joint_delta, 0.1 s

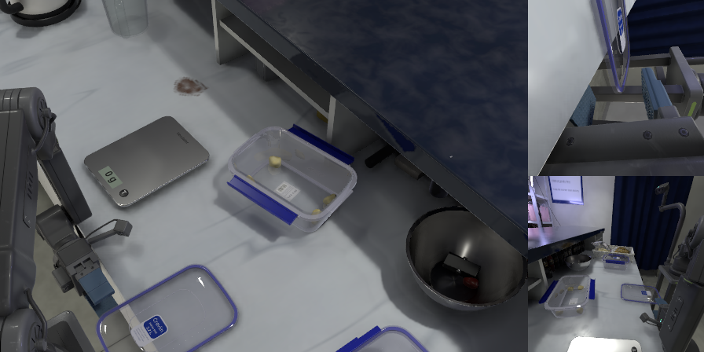R joints -60 69 103 148 -87 86, 150 151 11, 5 -98 -17, 1 -17 99, 58. Camera 78 -439 936, 38 54 -75, 81 -58 -1

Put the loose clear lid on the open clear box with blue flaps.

R500500501500500500497
